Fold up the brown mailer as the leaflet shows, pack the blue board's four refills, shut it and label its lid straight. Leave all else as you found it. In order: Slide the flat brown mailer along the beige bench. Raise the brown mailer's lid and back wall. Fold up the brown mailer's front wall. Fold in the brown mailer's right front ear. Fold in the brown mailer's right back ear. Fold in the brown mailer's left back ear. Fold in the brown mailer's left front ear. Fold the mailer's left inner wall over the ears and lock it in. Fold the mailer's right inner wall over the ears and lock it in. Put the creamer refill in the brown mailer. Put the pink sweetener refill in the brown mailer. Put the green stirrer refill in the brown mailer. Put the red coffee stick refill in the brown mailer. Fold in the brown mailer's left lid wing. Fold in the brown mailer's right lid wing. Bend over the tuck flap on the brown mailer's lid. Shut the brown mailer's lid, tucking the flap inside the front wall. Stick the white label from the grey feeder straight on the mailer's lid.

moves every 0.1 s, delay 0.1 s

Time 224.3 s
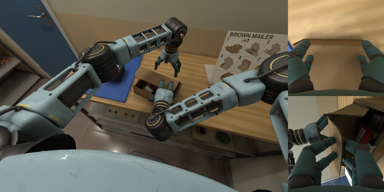C558 R525597323522528594487596475000t518493629i519506630m481509632r481497629e578546286 L533610361505599510588500453104t518560631i519440631m481440631r481560631e468558312 E514557

L500501498
Rm500462470r500526482 L500501497
L499502496
L499503494
L499503493
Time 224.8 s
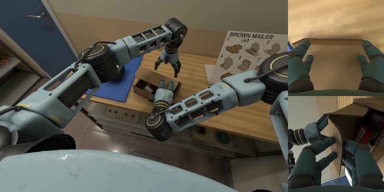C558 R525597323522528594487596475000t518493629i519506630m481509632r481497629e578546286 L533610360505599510588500453104t518560631i519440631m481440631r481560631e467558312 E514557

Rt500518491i500474483m500469479r500520487 L499503494499501500500
R500503500500501501500t500506498i500490496m500488495r500507497 L499503495
R499504499t500499500i500501500m500501500r500499500 L500502496
R498506498499502501500t500497500i500503500m500503500r500497500 L500501497
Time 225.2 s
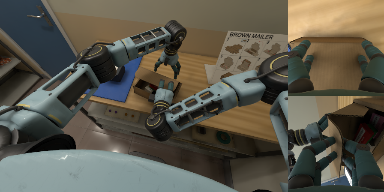C558 R525597323522528593487596475000t518493630i519507631m481510632r481496629e578546286 L533611359505599509588500452104t518560631i519440631m481440631r481560631e466559312 E514557

R497507497499503500500t500500499i500500499m500499499r500500499 L499501498
R496507497499504500500t500499500i500501499m500500499r500499500
R496507498498504500500t500495500i500507500m500506499r500493500
R497507500497504500500t500492501i500510500m500507499r500488501
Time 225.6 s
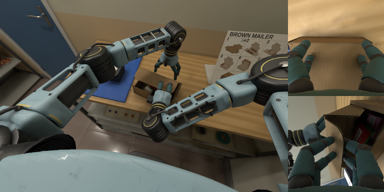C558 R524600322526528592486596475004t518489630i519509631m481513632r481494629e575549287 L532612358505600509588500452104t518560631i519440631m481440631r481560631e465560312 E514557

R498508502497505500500t500491500r500487501
R499507503496505500500t500491500i500506500m500504499r500491501 L499500498
R499507503496505500500t500491500i500506500m500504500r500493501
R499507503495506500500
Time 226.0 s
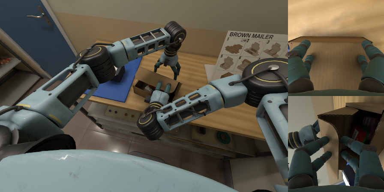C558 R523602323531532590485595472025t518478631i519518631m481519631r481481630e573552287 L532612358505600509588500452104t518560631i519440631m481440631r481560631e465560312 E514557

R499507502494507500500t500494500i500505500m500504500r500495500 L499501498
R499507502494507500500r500496500 L499501497
R498507502493507501500i500503500m500503500r500495500e495503501 Lm500499500
R498508501493506501500i500498500m500498500r500501501e495500501 L498502496
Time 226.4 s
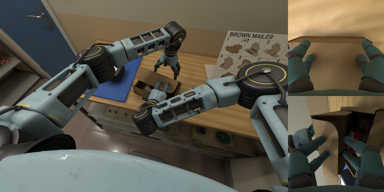C558 R523605324538537584482593467038t518470631i519524631m481524631r481476630e571554287 L532612358505599509588500452104t518560631i519440631m481440631r481560631e465560312 E514557

R498510499492504502500t500506499i500493498m500493498r500508499e497500500 L498503496
R497512497491502503500t500508499i500491497m500491497r500511498e498499500 L497504495
R497514496490501505500t500508499i500492497m500492497r500510497e501497500 L497504495
R498512497492501504500t500499502i500507502m500508502r500494502e502497500 L498503496
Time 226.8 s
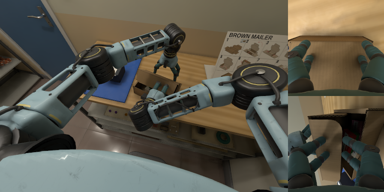C558 R522609323542546578478589460029t518474630i519519629m481519630r481479630e569556288 L532614357505599509588500452104t518560631i519440631m481439631r481560631e464561313 E514557

R499510498493500504500t500497502e502495500 L499502497500500500500
Rt500496502m500509502r500491502 Lr500501500
Rt500497502 Lm500501500
Rt500497501i500502500r500496500
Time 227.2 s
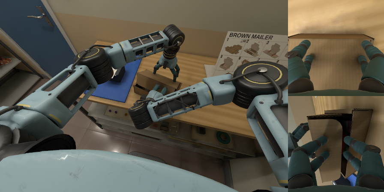C558 R521613322540554574474584453034t519475631i519525631m481525631r481476631e569554288 L532614356505599509588500452104t518560631i519440631m481439631r481560631e463561313 E514557

hold
Rt500496500r500499500
R502501502t500495500i500501500m500501500r500499500 Lr500500499
R502503502499500501500
R502505502497500501500t500495501i500502500m500502500r500498501 L500502498
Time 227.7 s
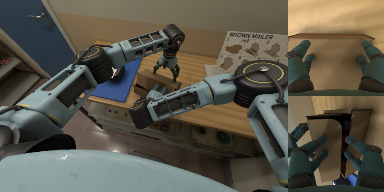C558 R521612322540554574474584452037t519474631i519526631m481527631r481473631e569553288 L532613356505599509588500453104t518560631i519440631m481439631r481561631e463561313 E514557

R503507502496500502500t500495501 Lm500502501
R503509503495500503500t500495501r500498501 L501503498500501500500
R503511502494501503500 L501504498r500500501
R502512502494501503500 L500504497r500499501
